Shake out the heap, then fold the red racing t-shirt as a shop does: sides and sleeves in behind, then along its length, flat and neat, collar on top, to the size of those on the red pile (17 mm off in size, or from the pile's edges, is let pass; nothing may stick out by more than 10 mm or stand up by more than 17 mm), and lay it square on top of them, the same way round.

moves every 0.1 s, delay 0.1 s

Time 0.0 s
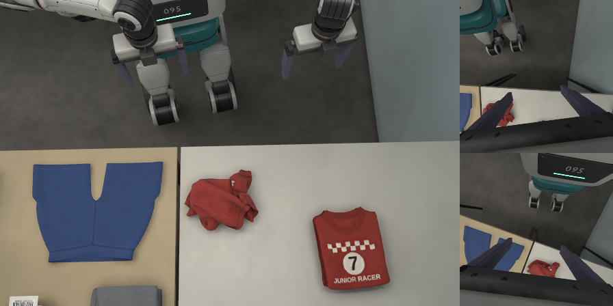C573 R455736374500600500597500523128e386685400 L552736378500600500597500523128e563694448

hold
B500500503
B500500510
B500500520
B500500531
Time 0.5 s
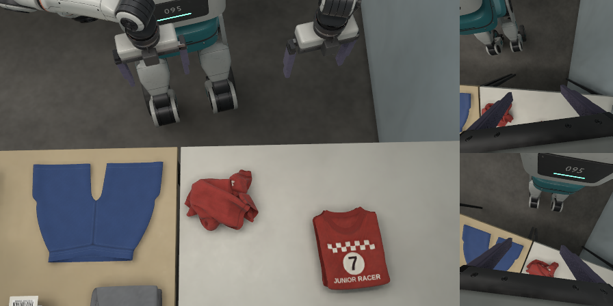C573 R458736374500600500597500526128e388685398 L555736381500600500597500526128e563694452

R501500500 L501500501 B500500540
B500500548
B500500556
B500500563
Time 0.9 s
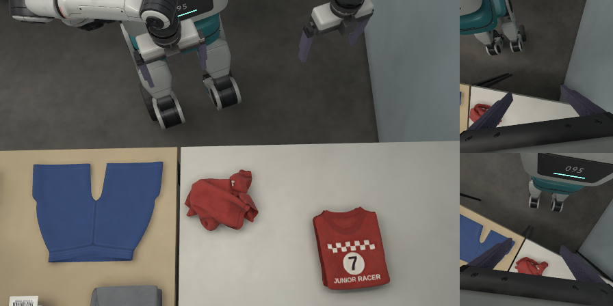C573 R471736376500600500592500540128e399685389 L567736397500600500592500540128e564694468

B500500569
L500500501 B500500573
R501500501 B500500575
B500500577
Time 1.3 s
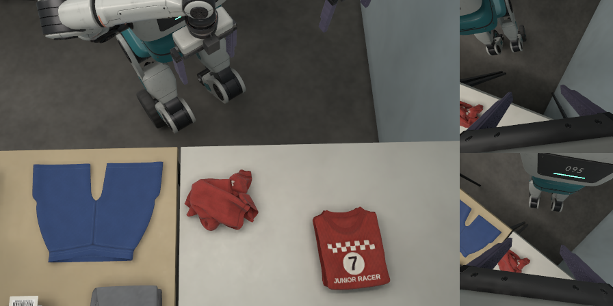C573 R491736382500600500581500559128e418685380 L579737425500600500581500559128e561694494

R500500500 B500500578
B500500577
B500500574
B500500570
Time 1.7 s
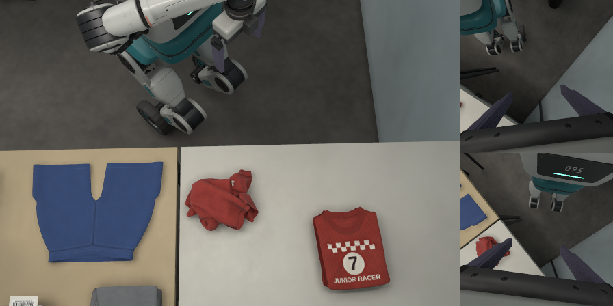C573 R510736394500600500564500577128e440685374 L585737456500600500564500577128e552694519

B500500565
B500500560
B500500553
B500500544
